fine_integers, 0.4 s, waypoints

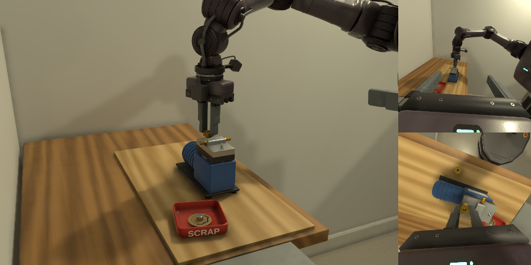R 569 -280 152, 0 0 -100, -37 93 0, 23. L 513 173 334, -3 -99 -10, -100 2 7, 110. Base. Camera 963 470 434, -42 -85 -33, -90 44 1
56932,-28004,15199,5951,-30820,31,2337,51260,17310,33383,12974,-12442,10842,11000,0,0,0

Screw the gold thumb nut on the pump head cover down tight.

56892,-28034,15142,-2137,-31306,47,3836,51252,17282,33394,12976,-12451,10844,11000,2,-9,0
